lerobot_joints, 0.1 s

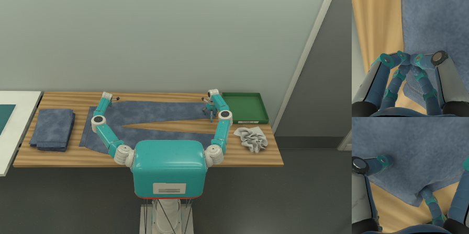R joints 90 44 -85 41 -79 84 -75, 638 -340 13, 0 0 -100, 0 -100 0, 55, tips 0 -39 122, 92 0 112, 0 30 120, -92 0 112. L joints 79 57 -71 49 -105 56 -103, 717 491 36, 54 18 -82, -33 -85 -40, 1, tips 0 7 119, 6 0 121, 0 -7 121, -6 0 120. Torso joints 324. Base. Camera -1010 53 1643, 70 -5 -71, -3 -100 4
{"right_j1.pos": 89.8, "right_j2.pos": 43.9, "right_j3.pos": -84.6, "right_j4.pos": 41.2, "right_j5.pos": -78.9, "right_j6.pos": 84.4, "right_j7.pos": -75.1, "right_grip.pos": 44, "right_thumb_x.pos": 0.0, "right_thumb_y.pos": -38.6, "right_thumb_z.pos": 122.0, "right_index_x.pos": 91.8, "right_index_y.pos": 0.0, "right_index_z.pos": 112.1, "right_middle_x.pos": 0.0, "right_middle_y.pos": 30.1, "right_middle_z.pos": 120.5, "right_ring_x.pos": -92.1, "right_ring_y.pos": 0.0, "right_ring_z.pos": 111.9, "left_j1.pos": 79.3, "left_j2.pos": 57.3, "left_j3.pos": -71.4, "left_j4.pos": 48.9, "left_j5.pos": -105.2, "left_j6.pos": 55.8, "left_j7.pos": -103.1, "left_grip.pos": 1, "left_thumb_x.pos": 0.0, "left_thumb_y.pos": 7.4, "left_thumb_z.pos": 119.3, "left_index_x.pos": 5.7, "left_index_y.pos": 0.0, "left_index_z.pos": 120.9, "left_middle_x.pos": 0.0, "left_middle_y.pos": -6.6, "left_middle_z.pos": 120.8, "left_ring_x.pos": -6.0, "left_ring_y.pos": 0.0, "left_ring_z.pos": 120.2, "t1.pos": 323.8, "forward.pos": 0.0, "left.pos": 0.0, "turn_left.pos": 0.0}

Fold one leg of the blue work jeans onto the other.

{"right_j1.pos": 89.5, "right_j2.pos": 43.8, "right_j3.pos": -84.7, "right_j4.pos": 40.8, "right_j5.pos": -79.0, "right_j6.pos": 84.4, "right_j7.pos": -75.4, "right_grip.pos": 36, "right_thumb_x.pos": 0.0, "right_thumb_y.pos": -33.6, "right_thumb_z.pos": 121.0, "right_index_x.pos": 91.8, "right_index_y.pos": 0.0, "right_index_z.pos": 113.1, "right_middle_x.pos": 0.0, "right_middle_y.pos": 28.1, "right_middle_z.pos": 120.5, "right_ring_x.pos": -92.1, "right_ring_y.pos": 0.0, "right_ring_z.pos": 112.9, "left_j1.pos": 79.3, "left_j2.pos": 57.3, "left_j3.pos": -71.4, "left_j4.pos": 48.8, "left_j5.pos": -105.2, "left_j6.pos": 55.9, "left_j7.pos": -103.1, "left_grip.pos": 2, "left_thumb_x.pos": 0.0, "left_thumb_y.pos": 10.5, "left_thumb_z.pos": 121.1, "left_index_x.pos": 6.1, "left_index_y.pos": 0.0, "left_index_z.pos": 120.7, "left_middle_x.pos": 0.0, "left_middle_y.pos": -6.1, "left_middle_z.pos": 119.8, "left_ring_x.pos": -7.4, "left_ring_y.pos": 0.0, "left_ring_z.pos": 121.1, "t1.pos": 323.7, "forward.pos": 0.2, "left.pos": 0.0, "turn_left.pos": 0.0}
